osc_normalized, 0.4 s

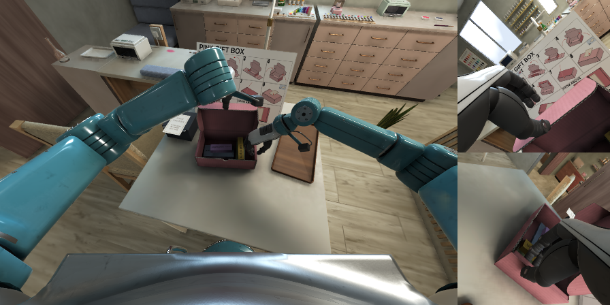R 471 -98 851, 4 3 -100, 6 100 3, 9, tips 14 32 124, 21 56 125, 2 56 125. L 546 7 1028, 30 0 -95, -95 6 -30, 34, tips 15 -22 124, 21 -72 126, 4 -71 125. Base. Head 0 56. Camera 150 0 1322, 56 0 -83, 0 -100 0

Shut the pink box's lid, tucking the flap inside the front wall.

[-0.069, -0.185, 0.215, 0.102, 0.211, -0.461, 0.24, 0.007, -0.066, 0.003, 0.001, 0.094, -0.002, 0.006, 0.101, -0.001, 0.217, -0.010, -0.141, 0.020, 0.533, 0.002, 0.28, 0.000, 0.000, 0.000, 0.000, 0.000, 0.000, 0.000, 0.000, 0.000, 0.000, 0.000, 0.000, 0.000, 0.000]
